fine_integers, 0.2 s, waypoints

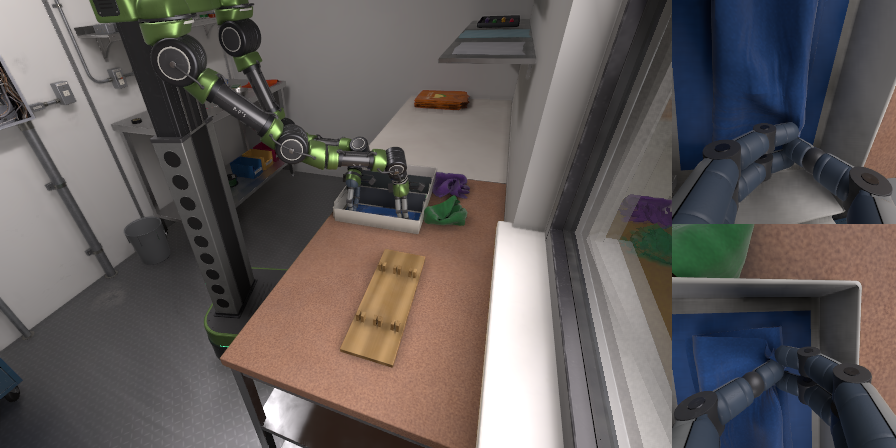R 708 -75 32, 13 -26 -96, -16 -96 24, 0, tips 0 -9 142, 12 1 145, -12 -1 144. L 506 -18 32, -7 -31 -95, -14 -94 31, 0, tips 0 8 141, 12 3 144, -12 3 142. Base. Camera 665 -1181 768, -16 81 -57, 99 15 -6
70763,-7481,3198,28764,-2043,2194,0,0,-904,14165,1151,126,14460,-1152,-71,14384,50560,-1796,3200,28167,-2211,-646,0,0,772,14121,1152,282,14397,-1151,301,14233,0,0,0

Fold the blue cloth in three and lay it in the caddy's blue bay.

70788,-7474,3275,28741,-2131,1912,2011,0,-2004,14565,1152,1926,14660,-1151,1929,14684,50412,-2408,3125,28258,-2086,-663,1686,0,1872,14521,1151,-1618,14597,-1152,-1799,14633,1,-18,-3
